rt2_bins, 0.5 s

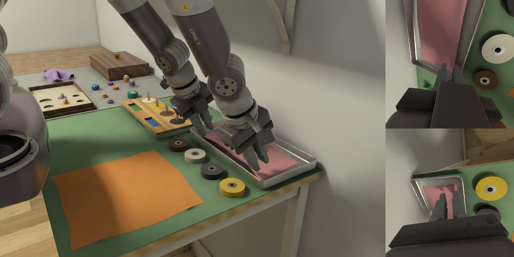R 536 -233 43, 43 0 -90, -90 1 -43, 17. L 533 -26 39, 41 1 -91, -91 0 -41, 17. Base. Camera 116 -667 398, 46 78 -43, 86 -51 -1

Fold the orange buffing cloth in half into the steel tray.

0 50 129 159 128 154 126 111 50 130 161 129 154 126 111 128 128 128
